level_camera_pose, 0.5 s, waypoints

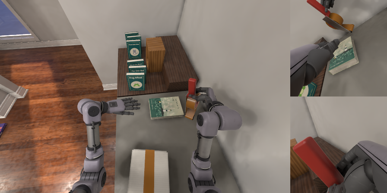R 262 489 327, -50 66 56, 69 -8 72, 16, tips 14 26 124, 21 57 125, 5 58 126, -12 43 55, -28 40 51. L -125 617 261, 22 97 8, -92 23 -33, 30, tips 56 -104 75, 30 -143 97, 5 -153 102, -20 -144 97, -44 -123 85. Base. Head 0 58. Camera 747, 0 85 53, 100 0 0
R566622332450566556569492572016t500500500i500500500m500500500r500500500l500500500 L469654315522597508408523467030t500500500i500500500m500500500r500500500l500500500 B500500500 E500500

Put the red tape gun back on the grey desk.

R589633318495580559595487527001t504540482i498475487m500481490 L469654315522597508408523467029l500499499 E501500
